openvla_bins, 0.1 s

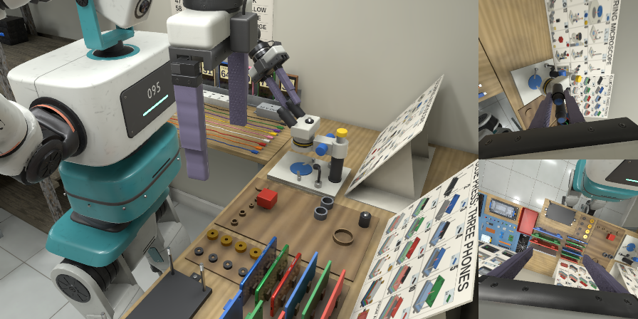R -25 -26 487, 2 83 55, 33 -53 78, 128. L 158 -168 1124, 50 86 -11, 58 -42 -70, 31. Base. Camera 1503, -2 -83 -55

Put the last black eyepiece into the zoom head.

128 128 128 128 128 128 255 128 128 128 128 128 128 91 128 128 128
